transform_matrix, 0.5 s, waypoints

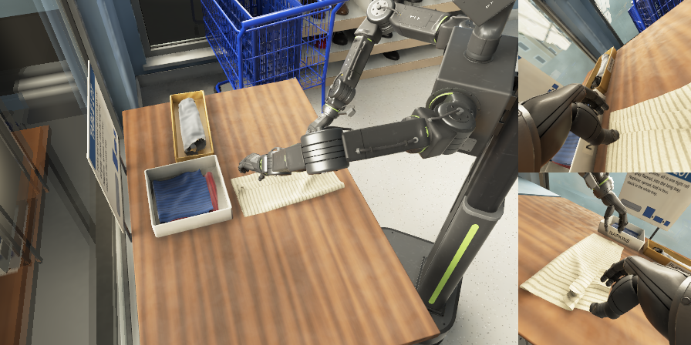R 426 27 870, -23 28 -93, 72 69 3, 40, tips 13 13 104, 18 66 106, 3 66 106, -11 66 102, -23 68 92. L 573 239 886, 18 -8 -98, -91 37 -20, 38, tips 13 -14 105, 17 -64 106, 3 -65 105, -10 -65 102, -23 -67 92. Base. Camera 127 1059 1906, 31 -60 -74, -90 -43 -3
right matrix: -0.656 0.720 -0.226 0.426 0.666 0.693 0.277 0.027 0.356 0.031 -0.934 0.870; gripper: 0.040; thumb: 0.013 0.013 0.104; index: 0.018 0.066 0.106; middle: 0.003 0.066 0.106; ring: -0.011 0.066 0.102; little: -0.023 0.068 0.092
left matrix: -0.379 -0.907 0.184 0.573 -0.925 0.370 -0.080 0.239 0.005 -0.201 -0.980 0.886; gripper: 0.038; thumb: 0.013 -0.014 0.105; index: 0.017 -0.064 0.106; middle: 0.003 -0.065 0.105; ring: -0.010 -0.065 0.102; little: -0.023 -0.067 0.092
base: 0.000 0.000 0.000

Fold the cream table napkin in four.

right matrix: -0.768 0.635 -0.086 0.443 0.627 0.773 0.098 0.033 0.129 0.021 -0.991 0.878; thumb: 0.013 0.014 0.104; middle: 0.003 0.065 0.106; little: -0.024 0.067 0.092
left matrix: 0.218 -0.974 0.068 0.612 -0.975 -0.214 0.067 0.223 -0.050 -0.080 -0.995 0.880
